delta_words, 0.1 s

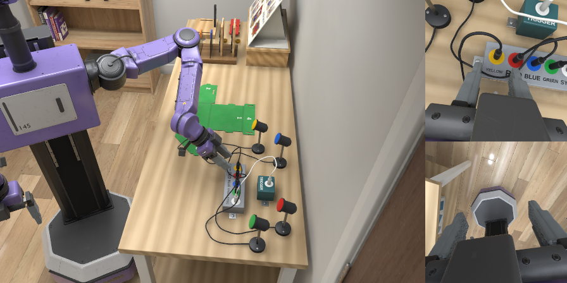R -477 765 494, 0 100 0, -91 0 -42, 94. L 46 939 866, 65 76 -6, -9 -1 -100, 43. Base. Camera 1013, 0 70 71, 100 0 0

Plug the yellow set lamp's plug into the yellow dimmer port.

R right 0 tipaway 0 L left 56 up 33 away 6 tipaway 1 tipleft 7 open 18
